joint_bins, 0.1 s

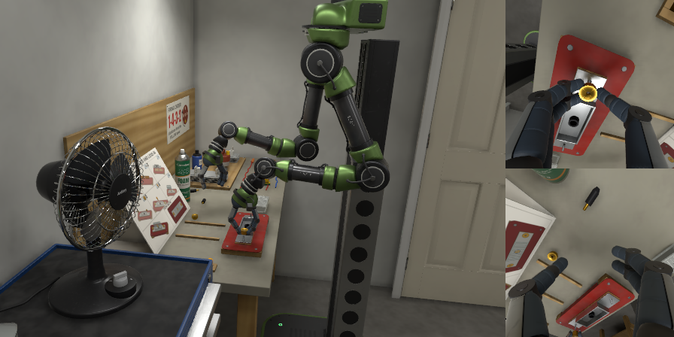R joints -13 -2 110 21 -73 148, 481 -89 121, 0 0 -100, -71 -71 0, 64, tips 0 -41 145, 12 40 147, -12 40 147. L joints -9 -36 127 -19 -56 -151, 302 217 74, -1 1 -100, 97 26 0, 16, tips 0 16 145, 12 -17 147, -12 -16 146. Torso joints 750. Base. Camera 139 1495 700, 10 -95 -30, -99 -12 4

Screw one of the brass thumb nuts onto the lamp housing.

128 128 128 128 128 128 131 128 128 128 128 128 128 128 128 128 128 128 128 128 128 128 2 128 128 128 128 128 128 128 128 128 128 128 128 128
